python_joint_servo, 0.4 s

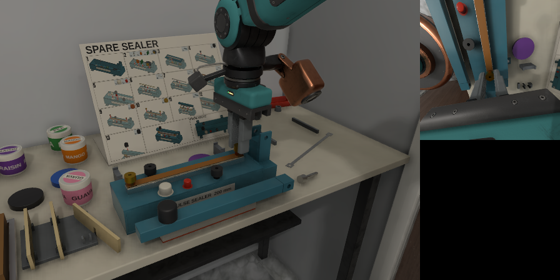R joints -12 -4 122 0 61 84, 562 107 88, 0 0 -100, 95 31 0, 18. Camera 33 313 379, 86 -24 -45, -27 -96 0
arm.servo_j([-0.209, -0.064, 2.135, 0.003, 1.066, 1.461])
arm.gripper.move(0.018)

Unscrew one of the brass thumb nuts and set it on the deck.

arm.servo_j([-0.212, -0.063, 2.131, -0.003, 1.071, 0.433])
arm.gripper.move(0.000)
